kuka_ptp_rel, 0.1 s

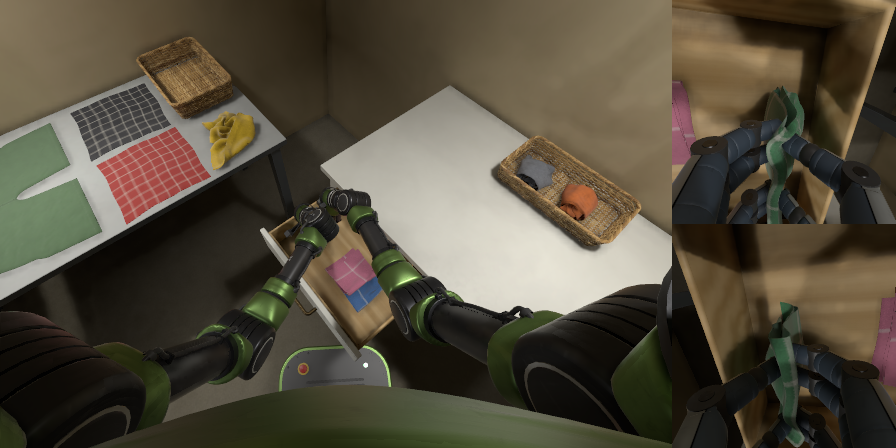R joints -18 16 63 31 -34 146, 607 4 769, 10 17 -98, -80 -57 -18, 0, tips 0 -7 142, 12 9 144, -12 10 145. L joints -28 10 71 -50 -61 -98, 564 66 770, 19 5 -98, 80 57 18, 0, tips 0 7 142, 12 -9 145, -12 -9 145. Torso joints 687. Base. Head -3 62. Camera 99 -3 1674, 47 -2 -88, -5 -100 0

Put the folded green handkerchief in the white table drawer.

R: PTP_REL {A1 0.43, A2 -1.58, A3 1.34, A4 1.27, A5 0.38, A6 -1.47}
L: PTP_REL {A1 -1.41, A2 -0.61, A3 -0.14, A4 -1.45, A5 -0.38, A6 2.21}
